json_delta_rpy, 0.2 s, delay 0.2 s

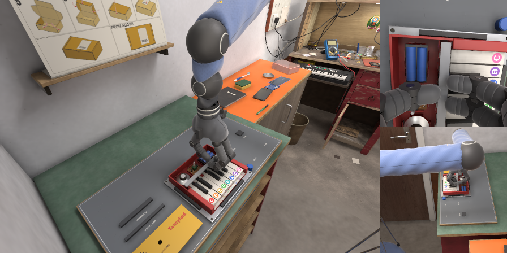R 704 -119 64, -7 4 -100, -90 43 8, 5, tips 0 -15 158, 15 13 160, -15 13 160. Camera 629 293 524, 25 -75 -60, -96 -29 -4

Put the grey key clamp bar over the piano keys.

{"arm": {"position": {"x": -0.3, "y": -0.2, "z": -3.0}, "grip": 0.00}}
